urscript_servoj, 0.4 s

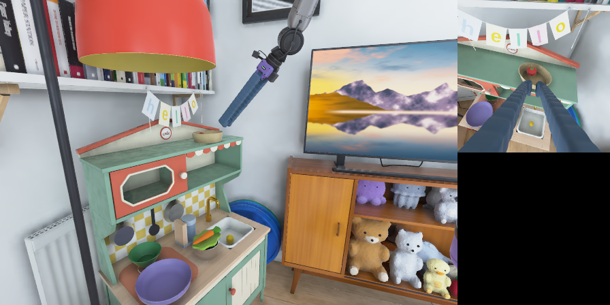R joints 83 41 110 124 20 36, 253 -887 1114, 35 -58 -74, -86 -51 -1, 12. Torso joints 350. Camera 698 12 1209, -44 -87 -24, -89 45 -1
servoj([1.4498, 0.7200, 1.9238, 2.1706, 0.3430, 0.6307])
rq_move(239)
set_torso([0.350])

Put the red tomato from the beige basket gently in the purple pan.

servoj([1.3979, 0.7834, 1.7452, 1.7929, 0.2342, 1.0708])
